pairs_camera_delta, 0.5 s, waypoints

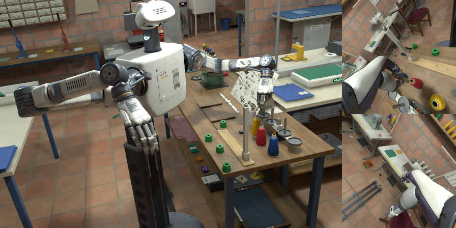R -82 84 989, 9 90 43, 57 31 -76, 96, tips 15 -12 123, 21 106 124, 4 106 125, -13 107 122, -28 104 102. L 471 -48 1673, 10 89 44, 38 -44 81, 4, tips 14 -36 124, 24 -54 126, 6 -56 125, -10 -43 56, -22 -42 51. Base. Camera 976, -10 -89 -44

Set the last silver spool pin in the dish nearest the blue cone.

R: position x=-1 y=+0 z=+0 rotation rx=+0.0 ry=+0.0 rz=+0.0 thumb thumb_x=+0 thumb_y=+0 thumb_z=+0 | L: position x=-1 y=+0 z=+0 rotation rx=-0.1 ry=+0.0 rz=-0.1 grip=-4 thumb thumb_x=+1 thumb_y=-8 thumb_z=-2 index index_x=-2 index_y=+7 index_z=-3 middle middle_x=+0 middle_y=+4 middle_z=-1 ring ring_x=+0 ring_y=+0 ring_z=+0 little little_x=+0 little_y=+0 little_z=+0 | base forward=-19 left=+16 turn_left=-14.7
